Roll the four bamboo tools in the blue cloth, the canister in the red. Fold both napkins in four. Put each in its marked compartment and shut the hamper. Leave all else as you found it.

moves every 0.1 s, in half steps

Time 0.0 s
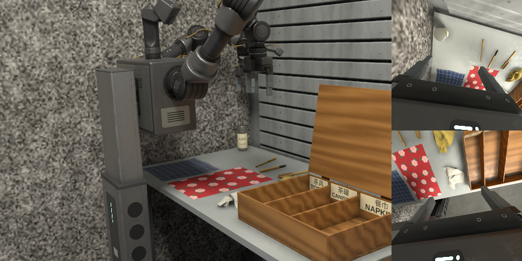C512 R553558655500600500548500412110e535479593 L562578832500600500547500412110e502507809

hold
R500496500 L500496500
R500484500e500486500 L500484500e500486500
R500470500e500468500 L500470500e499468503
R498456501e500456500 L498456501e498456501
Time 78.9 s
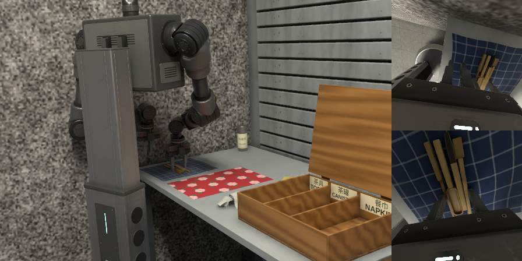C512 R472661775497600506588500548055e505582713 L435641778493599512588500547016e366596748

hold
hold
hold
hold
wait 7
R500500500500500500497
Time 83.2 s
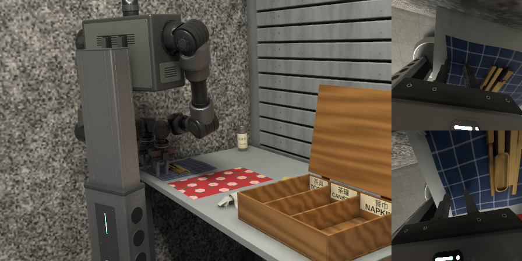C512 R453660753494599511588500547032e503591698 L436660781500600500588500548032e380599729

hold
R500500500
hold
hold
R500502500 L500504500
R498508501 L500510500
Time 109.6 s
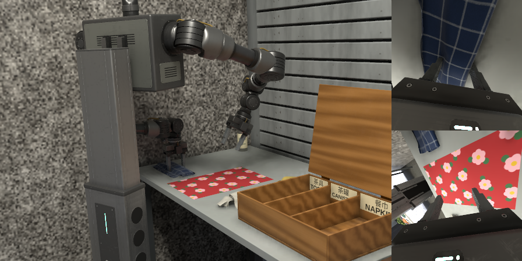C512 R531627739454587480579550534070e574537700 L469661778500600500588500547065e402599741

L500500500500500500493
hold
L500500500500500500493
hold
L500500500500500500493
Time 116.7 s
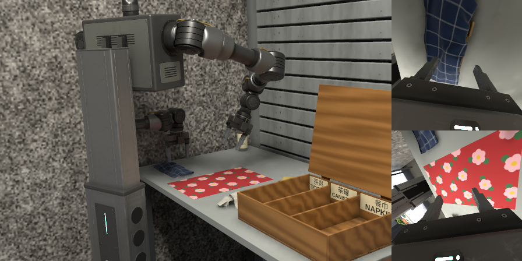C512 R531627739454587480579550534070e574537700 L473649779500600500588500547084e403598746

L518480501
L512486501
L505492502
hold
L500500500
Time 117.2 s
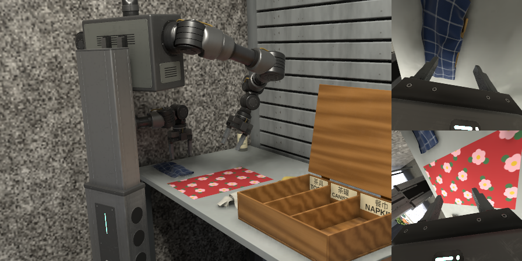C512 R531627739454587480579550534070e574537700 L475646779500600499588500547084e406598748

hold
hold
R484504503503500497460e499498503 L492500501500500500460
R465510509506500493500 L482500504502500499460
R446514515510498489500 L471500509502498499460
R434516519512498488500 L465502509500498500460
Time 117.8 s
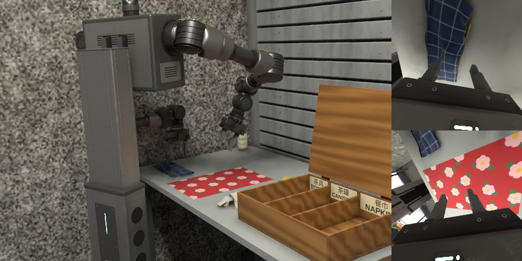C512 R525629741458589484581545537049e572539702 L472646780500600500588500548066e403598748

R429516518514500487500 L463502510500500500464
R428518519514500487500 L463502510
R429518518513500485500 L465500511
R428518521513498485500 L464500512
R428518519515498485500 L461502511
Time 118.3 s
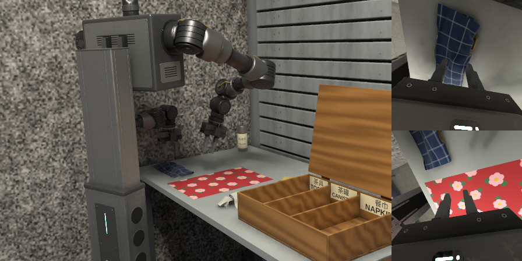C512 R505634746471596495586528543030e565546708 L462646783500600500588500548042e396599746

R428516519516498486500e458522538 L461502511
R428516519514500487500 L463502510
R430518520514500487500 L465500511
R429522517510498487500 L465502509
R431524518509498490500 L463504510
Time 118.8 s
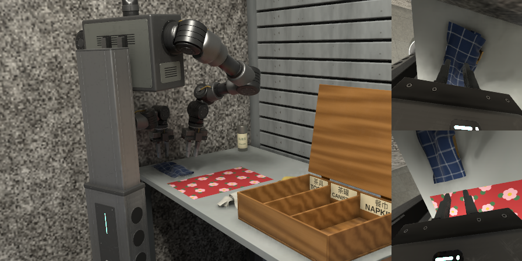C512 R488639751481598505588514546030e552552718 L453646786500600500588500548030e389599743

R429528518507498490500 L464510507
R430530516507500490500 L468516506
R430530516505500491500 L475524502
R432530515505498491500e421518533 L479530498
R435534516505498491500 L486534498
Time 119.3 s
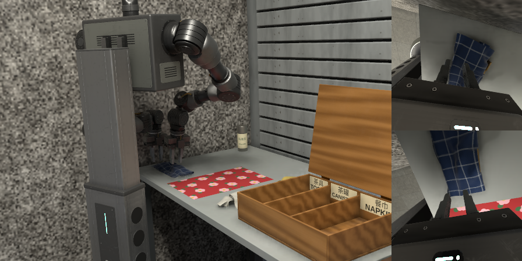C512 R468647755490599511588504547030e532559727 L445652787500600500588500548030e386599739

R439538516505500491500 L490536498
R460546513504500494500 L495534498
R482550508 L497528499
R495544504 L500520500
R499532503 L502514499
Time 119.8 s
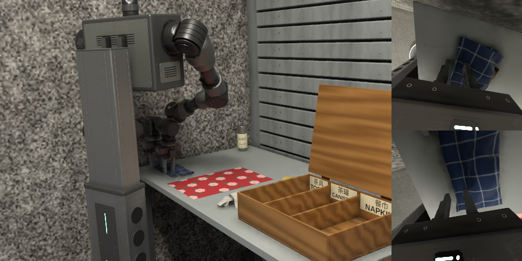C512 R461658758494599512588500547030e519565728 L444659786500600500588500548030e387599735

R501516502 L502508499
hold
hold
hold
hold
R500502500 L500502500
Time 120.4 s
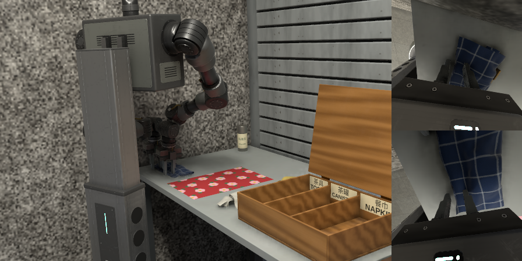C512 R461660758493599513588500547030e518566727 L444660786500600500588500548030e387599735

R500508500 L500508500
R498510501 L500512500
R500508500 L500510500
R500504500
L499508498
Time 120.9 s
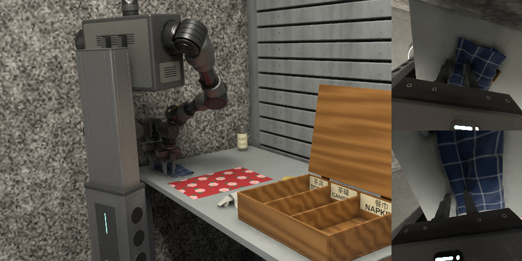C512 R461661758494599513588499547030e518566727 L444662786501600501588499548030e388599734

hold
hold
R500504500498500501492 L500508500499500503492
R503504501 L500506500
R503504503 L503506501
R505504502500500500492 L503506501498500501492
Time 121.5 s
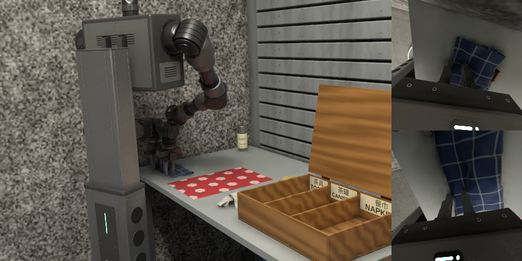C512 R461661758494599512588500547022e517566727 L445662787500600501588499548022e388599735

R505504502 L503506501498500501492
R504504500500500500494 L503506501
R505504502 L503504501498500501494
R505506502498500501497 L503504503
L503506501499500503497
